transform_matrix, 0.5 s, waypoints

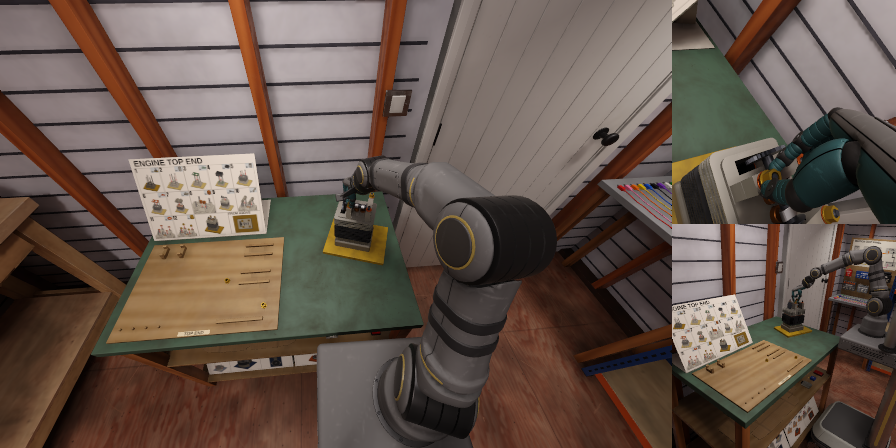R 543 79 229, 0 0 -100, 97 23 0, 2, tips 11 28 105, 15 48 105, 5 37 59. Base. Camera 17 154 746, 65 -4 -76, -6 -100 0
matrix: -0.229 0.974 0.000 0.543 0.974 0.229 -0.005 0.079 -0.004 -0.001 -1.000 0.229; gripper: 0.002; thumb: 0.011 0.028 0.105; index: 0.015 0.048 0.105; middle: 0.005 0.037 0.059
base: 0.000 0.000 0.000

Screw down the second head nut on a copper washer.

matrix: -0.228 0.974 0.000 0.543 0.974 0.228 0.004 0.079 0.004 0.001 -1.000 0.229; gripper: 0.009; thumb: 0.010 0.024 0.105; index: 0.016 0.053 0.105; middle: 0.005 0.037 0.058
